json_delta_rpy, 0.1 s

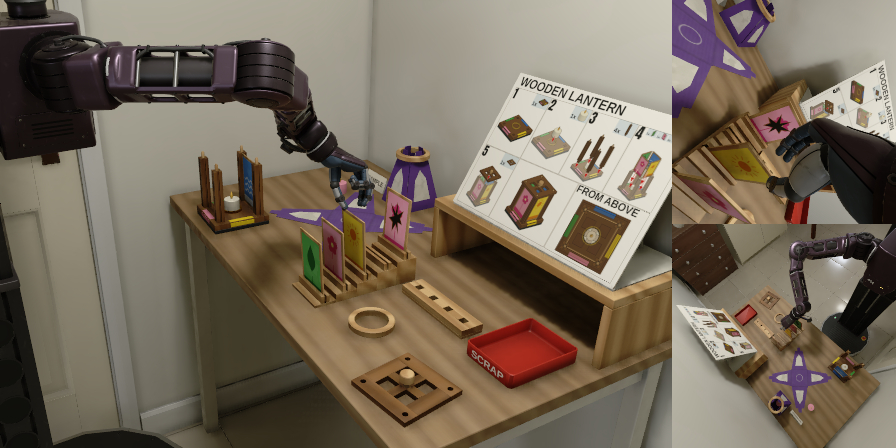R 547 -254 984, -2 -37 -93, 100 -4 0, 26, tips 12 20 104, 20 59 105, 5 59 105, -9 34 55, -18 32 50. Base. Camera -144 -1269 1512, 49 76 -42, 84 -54 1

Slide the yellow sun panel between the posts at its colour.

{"arm": {"position": {"x": 0.4, "y": 0.4, "z": -5.7}, "grip": 0.26, "thumb": {"thumb_x": -0.1, "thumb_y": 4.2, "thumb_z": 0.0}, "index": {"index_x": 0.0, "index_y": -5.3, "index_z": 0.0}, "middle": {"middle_x": 0.0, "middle_y": -5.3, "middle_z": 0.0}}}
